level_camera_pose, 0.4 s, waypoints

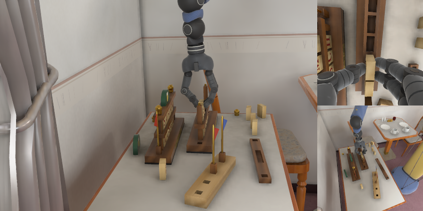R 136 401 1334, 8 100 -1, 98 -8 -19, 13, tips 0 -18 176, 15 17 178, -15 17 178. Base. Camera 541, -1 29 96, 100 5 0
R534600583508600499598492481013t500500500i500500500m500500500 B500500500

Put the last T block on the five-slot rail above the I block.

R534602583508600499598492481000t500515494i500488496m500488496
